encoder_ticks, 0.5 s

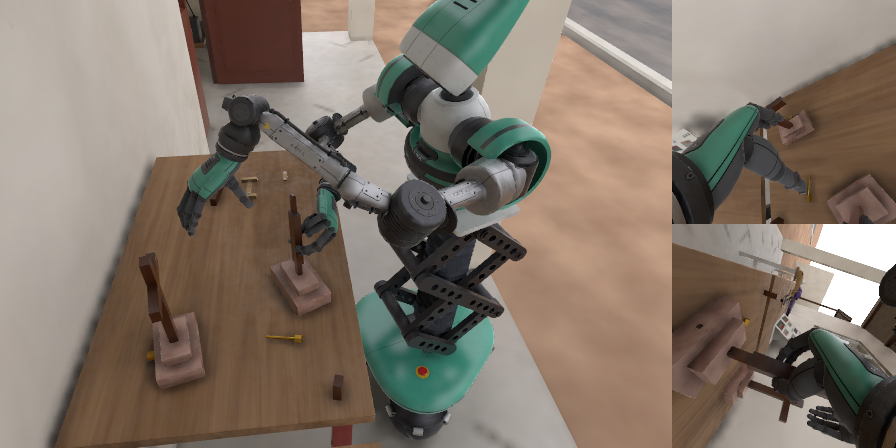R joints 55 29 -66 124 16 -49 -32, 481 98 151, 90 15 -41, -16 99 1, 21, tips 15 27 124, 24 63 125, 6 63 125, -10 42 56, -22 42 51. L joints 102 22 -64 70 59 -96 41, 637 105 295, -10 3 -99, -99 -4 10, 96, tips 15 12 123, 21 -106 124, 4 -106 125, -13 -107 122, -28 -104 102. Torso joints 229. Base. Camera 675 824 855, -28 -71 -65, -93 36 0
2677,2381,1295,3458,2229,1485,1681,21,15,27,124,24,63,125,6,63,125,-10,42,56,-22,42,51,3203,2297,1324,2843,2716,956,2518,96,15,12,123,21,-106,124,4,-106,125,-13,-107,122,-28,-104,102,229,0,0,2048

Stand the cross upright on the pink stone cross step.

2658,2384,1287,3451,2207,1503,1683,6,17,44,119,22,54,123,5,55,122,-11,43,56,-21,41,52,3203,2297,1324,2843,2716,956,2518,96,15,12,123,21,-106,124,4,-106,125,-13,-107,122,-28,-104,102,229,0,0,2048
